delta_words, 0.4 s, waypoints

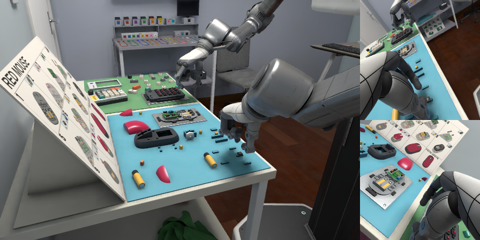R 30 305 893, -11 99 -12, -86 -16 -49, 21, tips 15 25 122, 17 77 124, 7 47 81, -11 43 72. L 148 329 541, 6 99 13, 41 9 -91, 6, tips 17 -35 122, 18 -66 123, 7 -47 80, -11 -43 72. Base. Camera 363, 0 44 90, 100 0 0

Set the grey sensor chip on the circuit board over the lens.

R right 0 close 1t500500500i500500500m500500500r499500500 L down 29 cw 1 close 1t500500500i500500500m500500500r500500500
